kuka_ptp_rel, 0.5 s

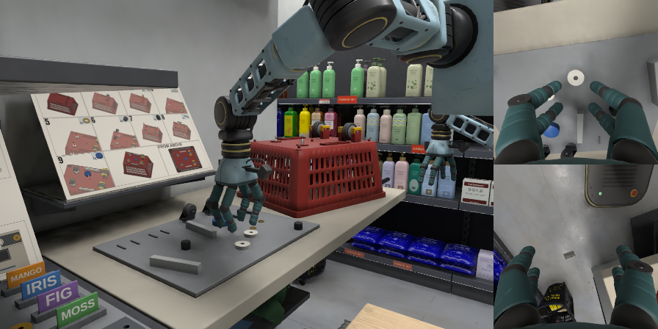R joints -11 15 7 125 18 -115 -87, 334 -301 47, 0 0 -100, 0 100 0, 112, tips 19 -66 131, 19 66 131, -19 66 131, -19 -66 131. L joints 82 110 -111 110 -97 62 103, 267 526 63, 0 -1 -100, -21 98 -1, 40, tips 19 28 131, 19 -28 131, -19 -28 131, -19 28 131. Torso joints 742. Base. Camera -363 887 303, 84 -51 -17, -52 -85 0

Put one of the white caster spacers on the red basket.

L: PTP_REL {A1 -1.50, A2 -3.63, A3 -3.31, A4 -2.90, A5 -0.66, A6 -4.86, A7 1.24}
